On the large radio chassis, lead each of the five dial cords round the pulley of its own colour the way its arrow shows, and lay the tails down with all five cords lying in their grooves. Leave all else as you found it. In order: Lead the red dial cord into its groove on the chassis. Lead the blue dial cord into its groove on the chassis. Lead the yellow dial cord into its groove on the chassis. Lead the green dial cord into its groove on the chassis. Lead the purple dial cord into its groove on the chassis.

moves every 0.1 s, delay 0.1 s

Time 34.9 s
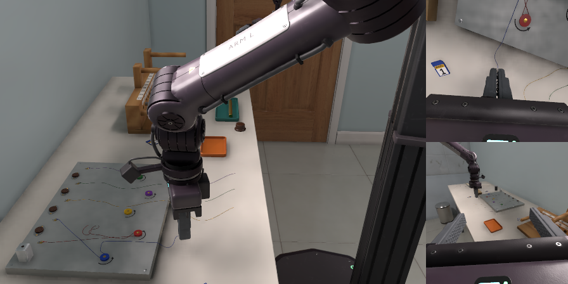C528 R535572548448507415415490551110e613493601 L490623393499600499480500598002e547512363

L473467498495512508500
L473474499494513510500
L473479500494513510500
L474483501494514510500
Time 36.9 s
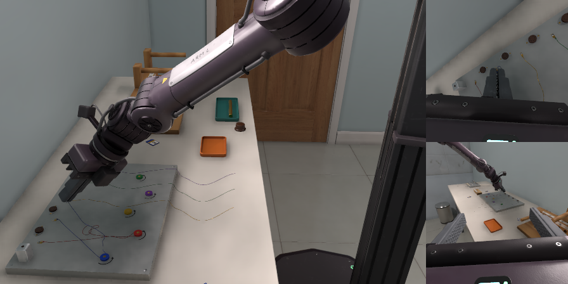C528 R535572548448507415415490551110e613492601 L431618411433574495548548574002e531521380

L501503501
hold
L501500499
L501500499500500500515
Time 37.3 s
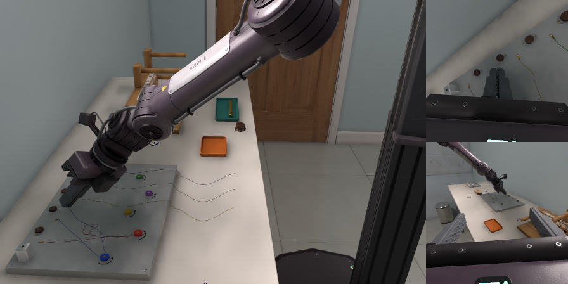C528 R536572548448507415415490551110e613492601 L430621412433574496548548574002e530523383

hold
hold
hold
hold
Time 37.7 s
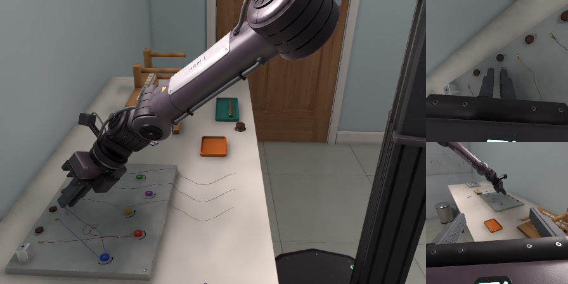C528 R535572548448507415415490551110e613492601 L430621412433574496548548574017e530523383

hold
hold
L507490500501498499540e506499493
L516481500503496499540
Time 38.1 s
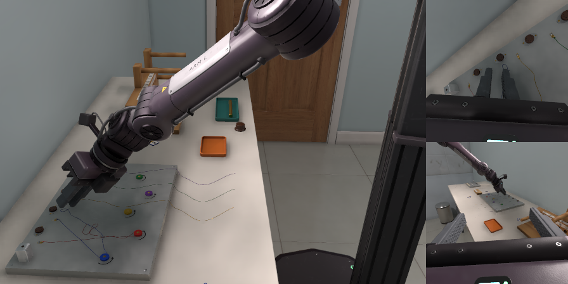C528 R536572548448507415415490551110e613492601 L430621412433574496548548574017e530523383

L531479500504494500540
L545482500505492499540
L552488500506492499535
L554494501506492499500
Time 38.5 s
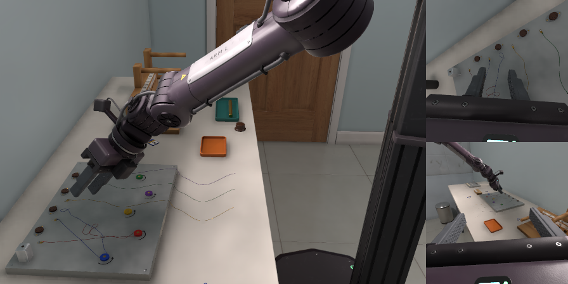C528 R536572548448507415415490551110e613492601 L443613412435575494542543580045e539519372

L554500501506491499500
L554502501506491499500
L555504501506492499500
L555506501506492499500
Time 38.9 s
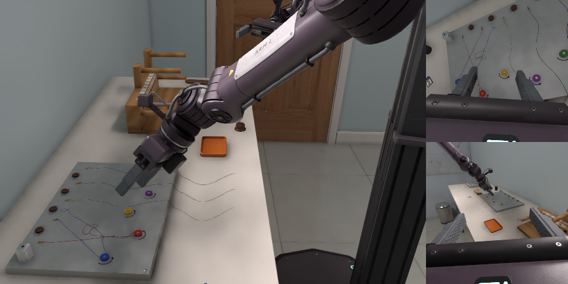C528 R536572548448507415415490551110e613493601 L466612413437577493531534589066e547513363

L554507500506491499500e519500495
L554508500505491499500e519502498
L554509501505492499500e517503500
L551509501505492499500
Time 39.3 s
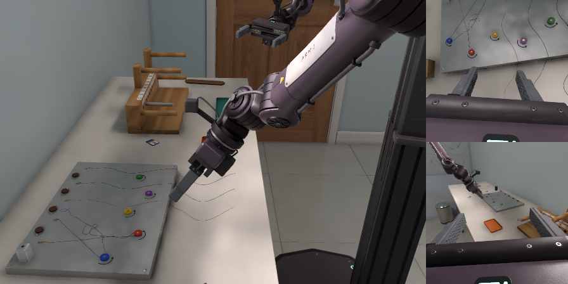C528 R536572548448507415415490551110e613493601 L490615413439579492520525595066e555511361

L540508500504494499500
L527505500503496500500
L515503500
L505501500500499500500
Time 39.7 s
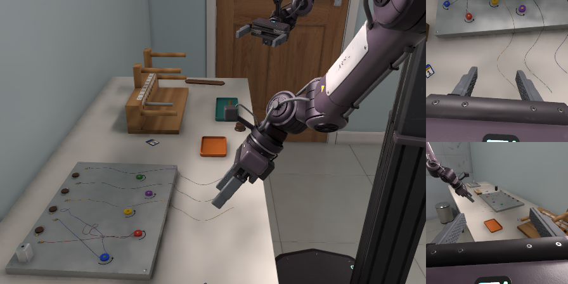C528 R536572548448507415415490551110e613493601 L508618414441580491511519598066e561513361

hold
hold
hold
hold
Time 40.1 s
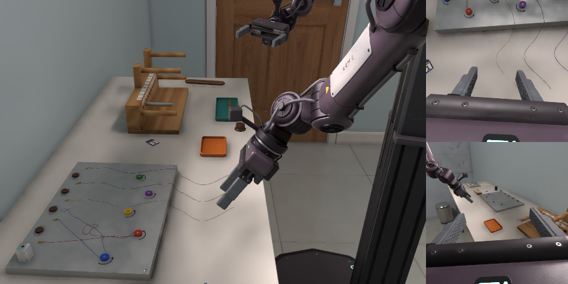C528 R535572548448507415415490551110e613493601 L509618414441580491510519598066e561513361

L496503499502500494460
L491506498503499488460
L488507497503498485460
L488508497503499484500
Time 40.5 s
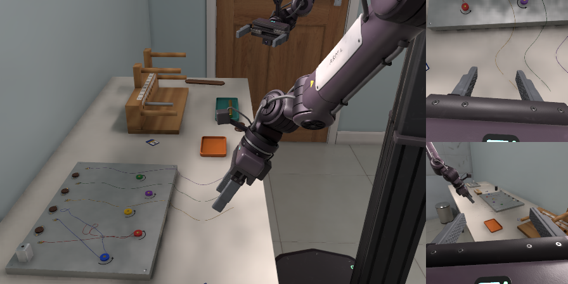C528 R536572548448507415415490551110e613493601 L506620414451587493511515598066e559510360

L489508496503499483500
L490509496503498483460
L492511497503498483469
L493512498503499483500
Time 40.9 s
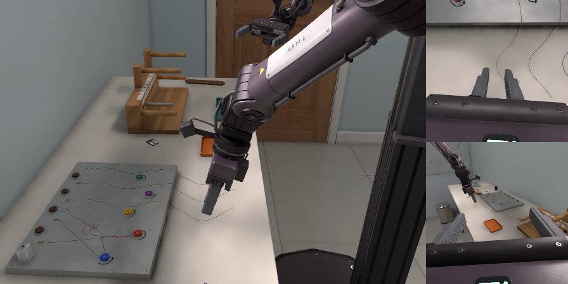C528 R535572548448507415415490551110e613493601 L501624412473596496512508599025e555510360

L495512498503499483500
L497512499503498484500
L499511500502499489500
L501508500501500494500
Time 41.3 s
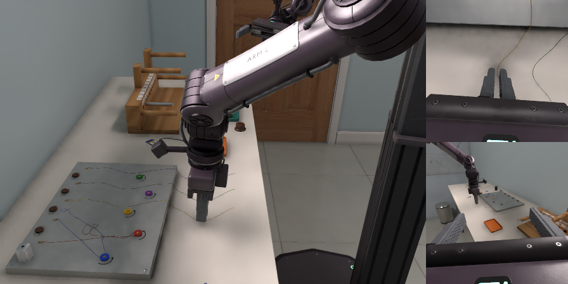C528 R535572548448507415415490551110e613493601 L499630412497600500511501599008e550519368

L502504500
hold
hold
hold
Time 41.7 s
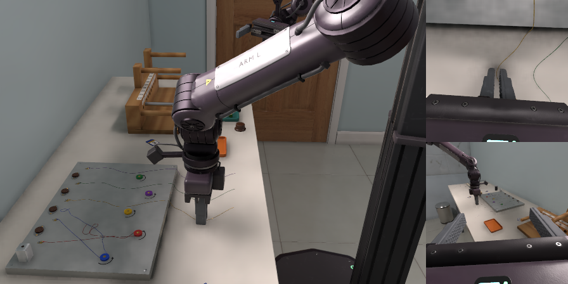C528 R536572548448507415415490551110e613492601 L499631412500600500511500599008e549521370

L502501500500500500497
hold
hold
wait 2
L501500499
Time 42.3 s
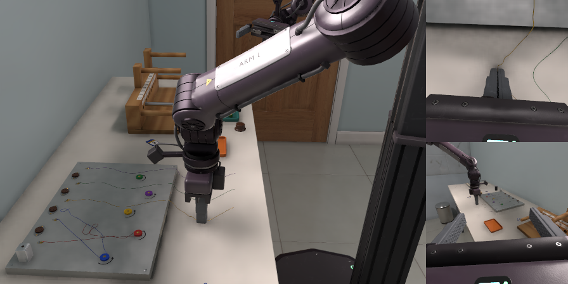C528 R536572548448507415415490551110e613493601 L499631412500600500511500599001e549521370

hold
hold
L506492498500498501500
L512482497500496502500
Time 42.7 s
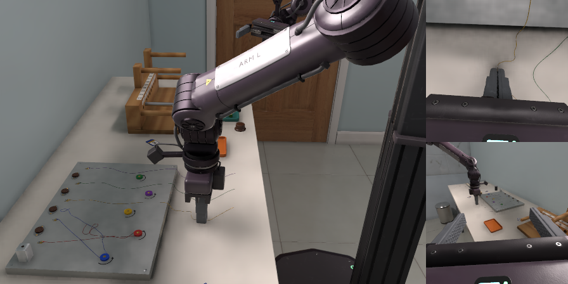C528 R535572548448507415415490551110e613493601 L499631412500600500510500599001e549521370

L517474496499495503500e513484482
L519473493499494503500
L513481482499493503500
L503492470499493503500
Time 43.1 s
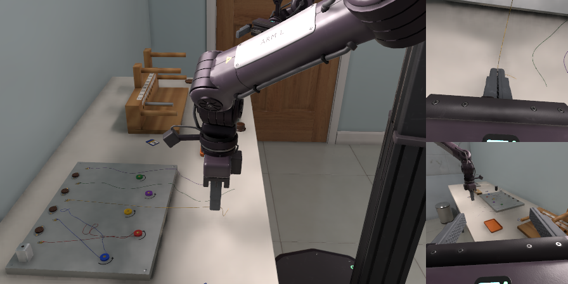C528 R536572548448507415415490551110e613493601 L506621410496600499502501600001e554514363

L495504466499493503500
L493511467499494503500
L495516478500495502500
L499517489500496501500
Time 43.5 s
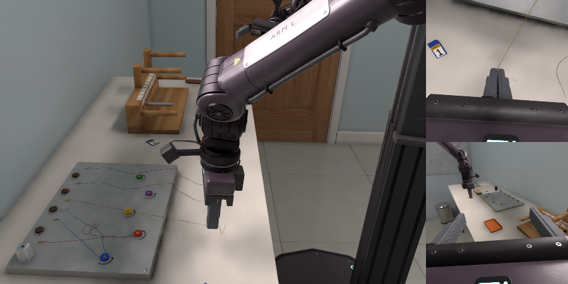C528 R535572548448507415415490551110e613493601 L504623396491600496492503600001e555507358

L501511496499498501500
hold
hold
hold
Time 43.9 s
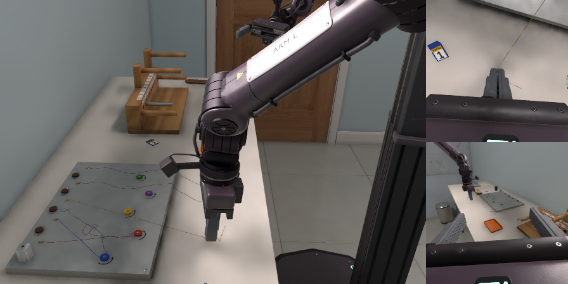C528 R536572548448507415415490551110e613493601 L503627394490599496489503599001e556509359

L503500504
L504500508
L505500509501499500500
L505499509
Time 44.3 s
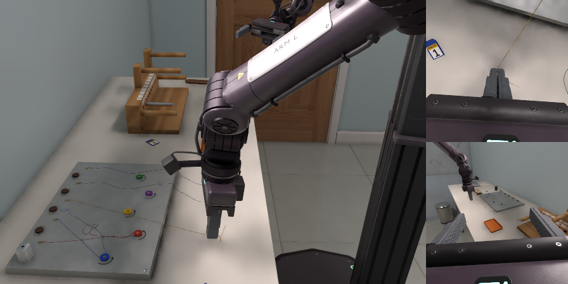C528 R535572548448507415415490551110e613493601 L504627397490599496489503599001e556510359

L504499509500498500500
L504500511501496500500
L505499515501494501500
L506497522502492501500
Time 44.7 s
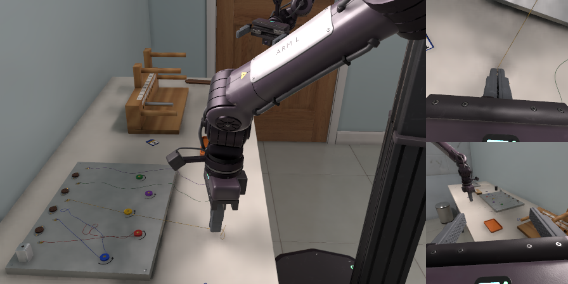C528 R535572548448507415415490551110e613493601 L506627401490599497484502599001e557511360

L505493533503488500500e509517511
L503489541503484501500
L499488542504483504500
L493489539504484507500
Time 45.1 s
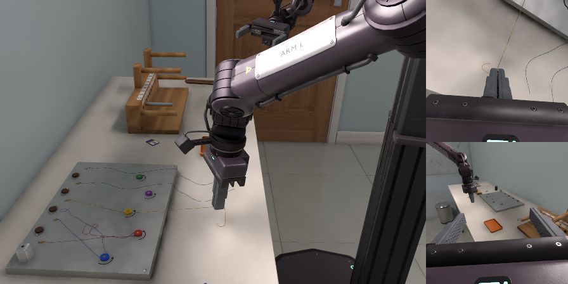C528 R536572548448507415415490551110e613493601 L507623417488599499465497594001e561517364

L491493534505486509500
L490497530506487511500
L489499526507488511500
L488500525508488512500
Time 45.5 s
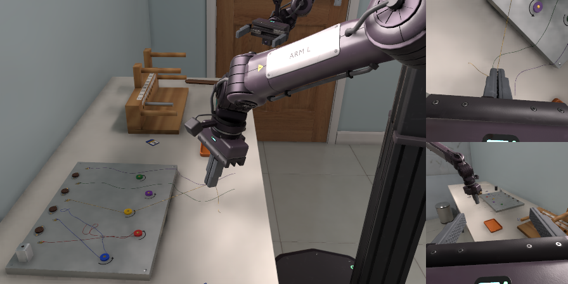C528 R535572548448507415415490551110e613493601 L502621431474597503447484583001e563522368

L486500523509489512500
L484499522510489511500
L481499522511489510500
L479499521512489510500
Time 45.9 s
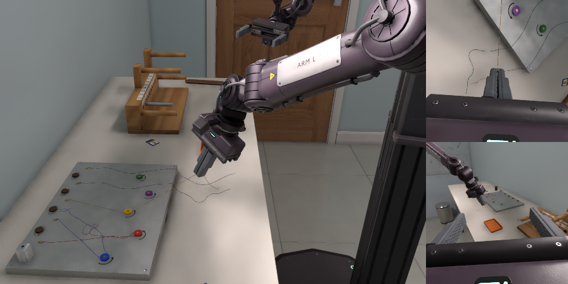C528 R536572548448507415415490551110e613493601 L495621442458590510437464569001e564526372

L476499521512489509500
L472499520512489508500
L465499520512489506500
L458499518512488504500
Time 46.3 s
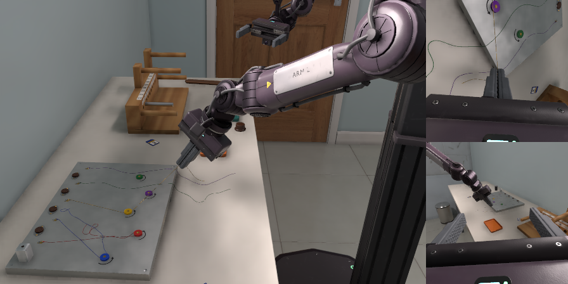C528 R536572548448507415415490551110e613493601 L484621451446582517432445549001e565532379

L452498513511486502500
L449498508510486501500e485514532
L448498500510486501500
L449498493509485500500
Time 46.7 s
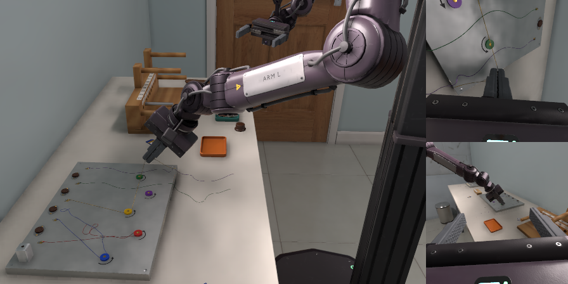C528 R535572548448507415415490551110e613493601 L462621456440578517426437525001e559539392

L450498485508485500500
L452498479507485501500
L456499472507484501500
L460498466507484501500
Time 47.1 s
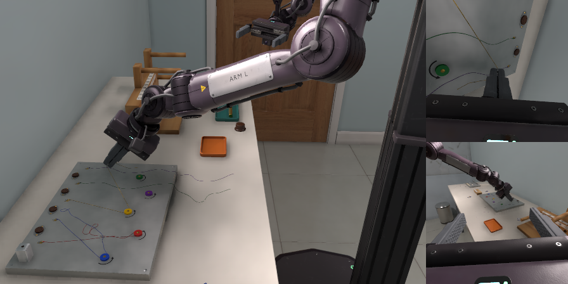C528 R536572548448507415415490551110e613493601 L440621449436576512424436499001e549541403

L469499460507484501500
L478500457506484501500
L489500463504487500500
L496499473503491500500
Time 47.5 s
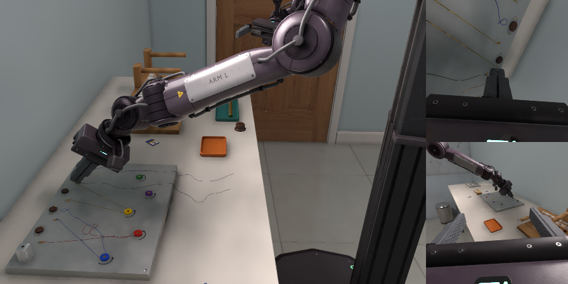C528 R536572548448507415415490551110e613492601 L427621432433574503427436475001e542539406

L500500485
hold
hold
hold
L501499499500500500515
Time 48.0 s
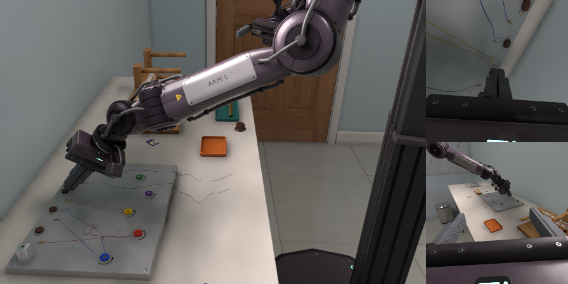C528 R536572548448507415415490551110e613492601 L427621427433575501429437469001e542539405

L501499499
hold
hold
hold
hold
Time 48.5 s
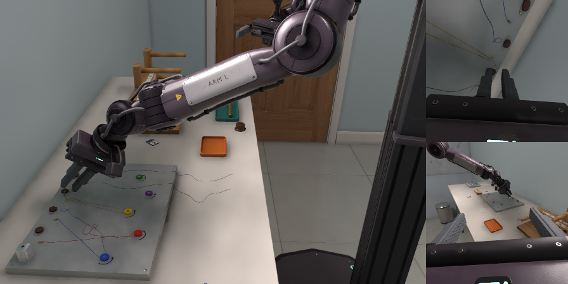C528 R536572548448507415415490551110e613492601 L427621427433575501429437469016e542539405

hold
hold
L504493499496505500540
L509486500492510500540
L515485500490512501536
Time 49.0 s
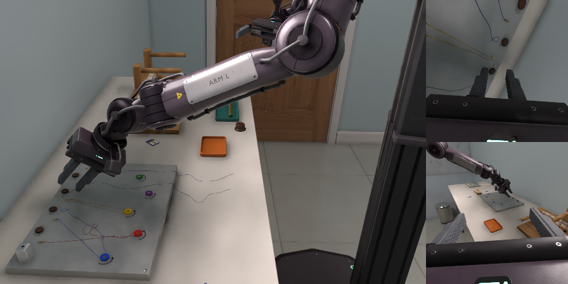C528 R535572548448507415415490551110e613492601 L428619427433575501427436476037e543539404

L519488500489513501500
L521490500489514500500
L521492500489515500500
L522495500489515500500
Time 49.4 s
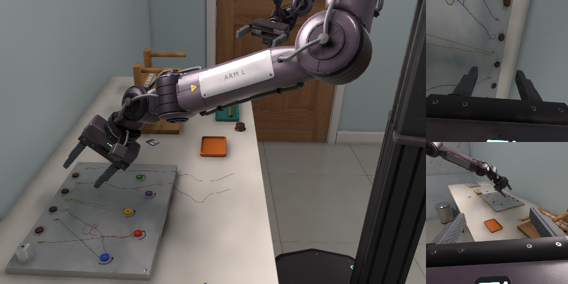C528 R536572548448507415415490551110e613492601 L436614428433574502426433502066e549537394

L524496500489514500500
L524497500489514500500e510493483
L523498500489514501500
L524499500489514501500
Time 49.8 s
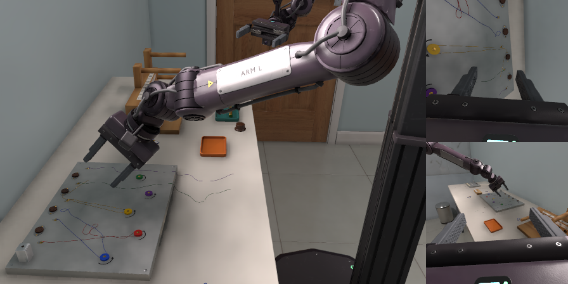C528 R536572548448507415415490551110e613493601 L446612428434575504429436530066e553534385

L524499500489514500500
L524500500489515500500
L523500500488515500500
L524501500488514500500
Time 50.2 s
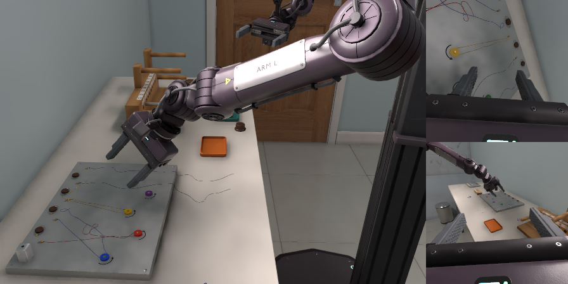C528 R536572548448507415415490551110e613493601 L457612428435576506439443556066e556529377

L523501500489514501500
L524502499489514501500
L523501499489514500500
L523501499489514500500
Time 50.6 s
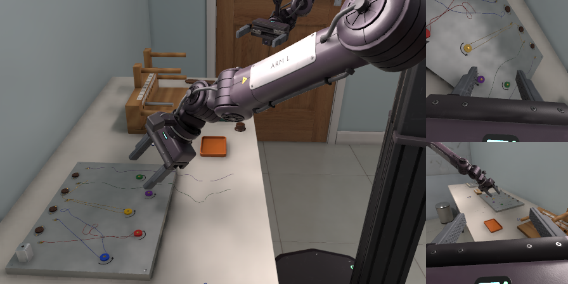C528 R536572548448507415415490551110e613493601 L467613428436576506454455576066e556524371

L524502499489514500500
L524503499489514500500
L523502499489514501500
L523503499489514501500
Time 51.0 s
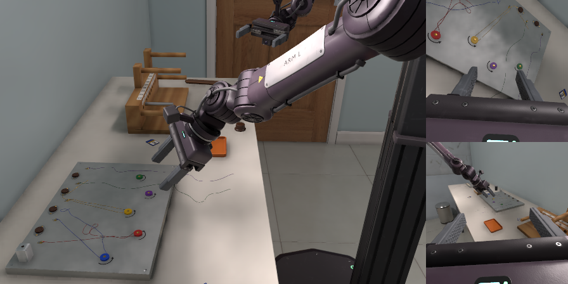C528 R536572548448507415415490551110e613493601 L477614428437577507472470591066e556519367

L523503500489514500500
L523503499488514500500
L522502499489514501500
L522503499489514500500
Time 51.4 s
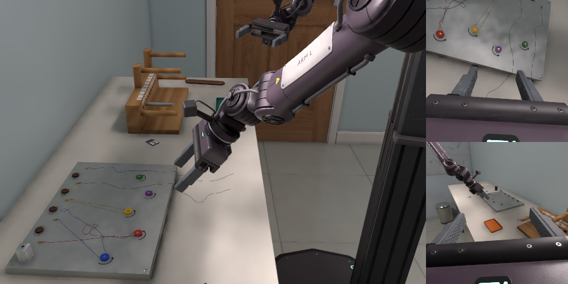C528 R536572548448507415415490551110e613493601 L487615428438578507494486599066e555516364

L523503499488515500500
L523503499489515501500
L523503499489514501500
L523504499489514500500
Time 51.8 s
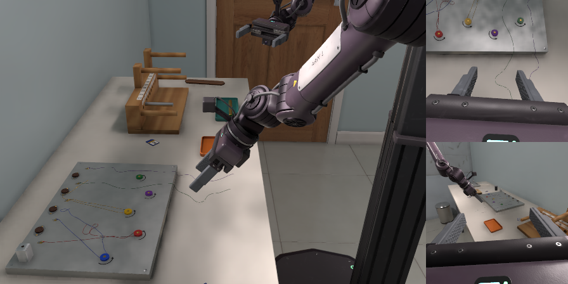C528 R536572548448507415415490551110e613493601 L497617428439579507516504599066e555515363

L522504500489513500500
L519503499490512500500
L516502499492510500500
L509501499495506500500
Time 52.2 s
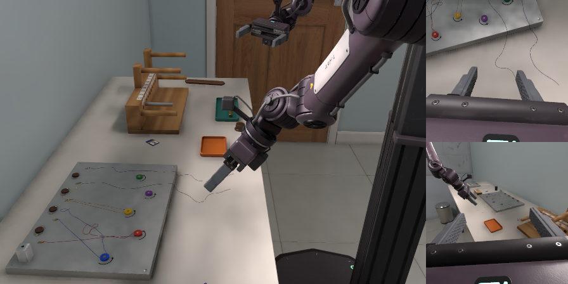C528 R536572548448507415415490551110e613493601 L505618428440580506535519592066e556515363

hold
L501500500
hold
L500500500500501499460
L496502501499504495460
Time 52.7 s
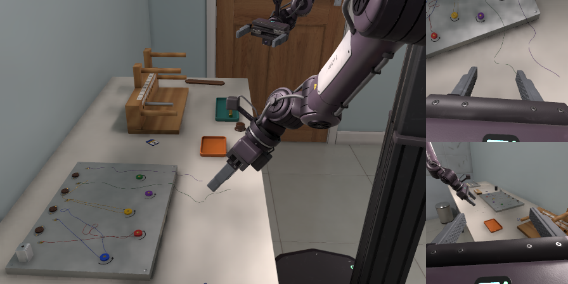C528 R536572548448507415415490551110e613493601 L507618428441580506538522590066e556515363

L490504501497506490460
L486506501496508486500
L487508501496509484500
L487508499495509483460
